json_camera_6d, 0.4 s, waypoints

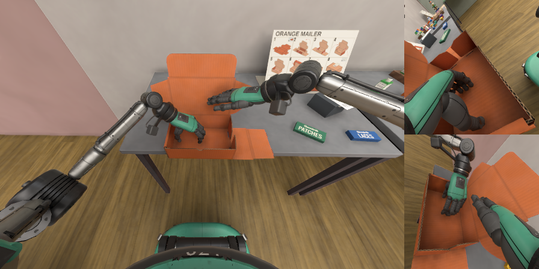R 109 -57 469, -9 56 82, -84 -49 24, 30, tips 55 104 74, 27 144 97, 5 154 102, -17 142 101, -39 122 86. L -52 23 563, 0 60 80, -100 -1 1, 68, tips 15 -5 124, 21 -88 125, 4 -87 125, -13 -88 122, -27 -91 109. Base. Head 0 43. Camera 1255, 0 -61 -79
{"right": {"position": [0.109, -0.057, 0.469], "rotation": [-0.540, 0.669, -0.511, -0.837, -0.490, 0.244], "gripper": 0.030, "thumb": [0.055, 0.104, 0.074], "index": [0.027, 0.144, 0.097], "middle": [0.005, 0.154, 0.102], "ring": [-0.017, 0.142, 0.101], "little": [-0.039, 0.122, 0.086]}, "left": {"position": [-0.052, 0.023, 0.563], "rotation": [-0.015, 0.797, -0.604, -1.000, -0.009, 0.013], "gripper": 0.068, "thumb": [0.015, -0.005, 0.124], "index": [0.021, -0.088, 0.125], "middle": [0.004, -0.087, 0.125], "ring": [-0.013, -0.088, 0.122], "little": [-0.027, -0.091, 0.109]}, "base": [0.000, 0.000, 0.000], "head": [0.001, 0.751]}

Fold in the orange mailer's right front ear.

{"right": {"position": [0.136, -0.019, 0.443], "rotation": [-0.535, 0.670, -0.515, -0.840, -0.491, 0.233], "gripper": 0.030, "thumb": [0.055, 0.104, 0.075], "index": [0.027, 0.144, 0.097], "middle": [0.004, 0.153, 0.102], "ring": [-0.017, 0.145, 0.097], "little": [-0.040, 0.122, 0.085]}, "left": {"position": [-0.054, 0.031, 0.571], "rotation": [-0.015, 0.790, -0.612, -1.000, -0.013, 0.009], "gripper": 0.066, "thumb": [0.015, -0.008, 0.125], "index": [0.021, -0.087, 0.125], "middle": [0.004, -0.087, 0.125], "ring": [-0.013, -0.088, 0.122], "little": [-0.028, -0.091, 0.109]}, "base": [0.000, 0.000, 0.000], "head": [0.001, 0.750]}
